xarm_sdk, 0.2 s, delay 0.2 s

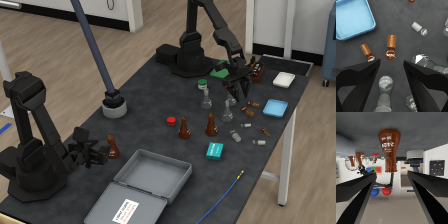R 192 -255 90, -16 96 -21, -99 -17 -2, 56. L 441 288 67, 21 -7 -97, -19 -98 3, 42. Camera 1283 -1150 1204, -53 62 -58, 79 61 -7
right.set_servo_cartesian([192.4, -255.1, 89.7, -175.9, 77.6, -76.3])
right.set_gripper_position(721)
left.set_servo_cartesian([441.3, 288.4, 67.3, 178.0, -12.8, -10.4])
left.set_gripper_position(541)

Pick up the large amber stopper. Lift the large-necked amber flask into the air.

right.set_servo_cartesian([190.3, -227.6, 71.3, -178.5, 77.4, -78.6])
left.set_servo_cartesian([445.5, 289.3, 34.9, 178.2, -12.5, -11.4])
left.set_gripper_position(546)
